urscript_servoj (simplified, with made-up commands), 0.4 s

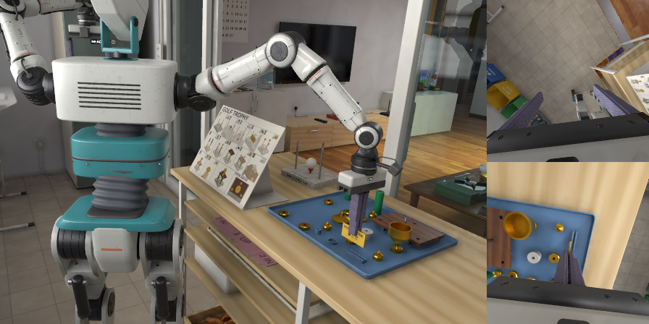R joints 44 136 -139 75 -7 47 32, -224 -670 72, 0 0 -100, -50 87 0, 3. L joints 141 31 -123 77 -49 99 -144, 475 223 382, 0 0 -100, 0 -100 0, 128. Torso joints 391. Base. Camera -1176 -315 567, 95 -5 -32, -4 -100 5
right: servoj([0.7623, 2.3792, -2.4174, 1.3036, -0.1188, 0.8186, 0.5538])
right: rq_move(250)
left: servoj([2.4696, 0.5393, -2.1463, 1.3444, -0.8474, 1.7201, -2.5059])
left: rq_move(0)
set_torso([0.391])
set_base([0.000, 0.000, 0.0000])

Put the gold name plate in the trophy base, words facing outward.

right: servoj([0.4655, 2.3997, -2.1388, 1.6040, -0.0788, 0.6872, 0.6911])
right: rq_move(255)
